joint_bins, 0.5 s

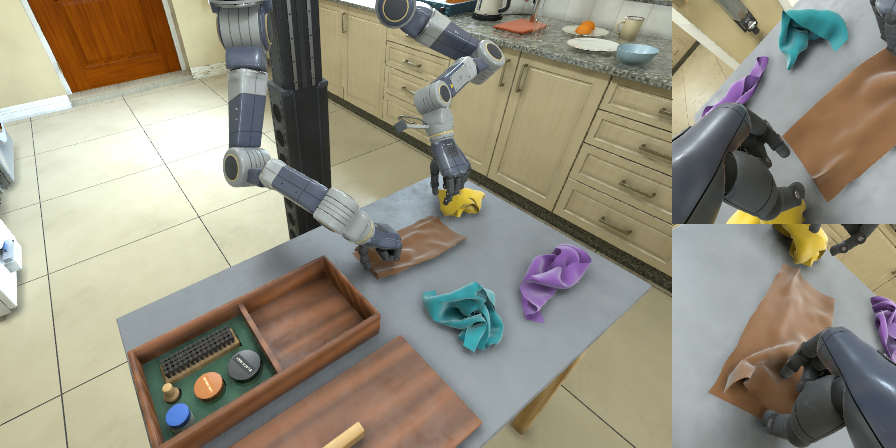R joints 33 31 -47 71 58 -84 -78, 474 -121 15, 0 1 -100, 4 100 1, 23, tips 15 20 124, 15 73 125, 6 44 74, -10 40 66, -21 39 60. L joints 51 58 -109 112 20 -68 65, 437 104 88, 0 0 -100, -98 17 0, 17, tips 15 -24 124, 15 -69 126, 7 -43 74, -10 -40 66, -21 -39 59. Torso joints 635. Base. Camera 954 -519 654, -65 39 -65, 53 85 -3

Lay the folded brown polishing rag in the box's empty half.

128 128 128 127 128 128 128 28 128 135 128 128 121 128 128 128 128 128 128 128 128 128 128 128 128 128 128 128 128 128 47 128 128 128 128 128 128 128 128 128 128 128 128 128 128 128 128 128 128 128
